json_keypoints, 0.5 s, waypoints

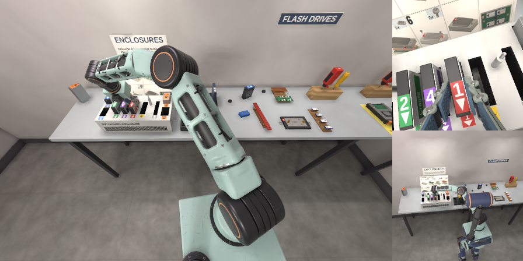R 644 384 161, 45 -7 -89, -15 -99 0, 27. Base. Head -9 53. Camera -6 123 689, 60 -9 -79, -15 -99 0
{"arm": {"points": [589.7, 392.2, 267.6, 647.4, 407.2, 160.9, 640.5, 360.9, 160.9]}, "base": [0.0, 0.0, 0.000], "head": [-0.154, 0.918]}

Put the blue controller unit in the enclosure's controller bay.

{"arm": {"points": [589.9, 392.2, 287.7, 648.0, 411.3, 180.8, 640.0, 356.9, 180.9]}, "base": [0.1, -0.3, 0.000]}
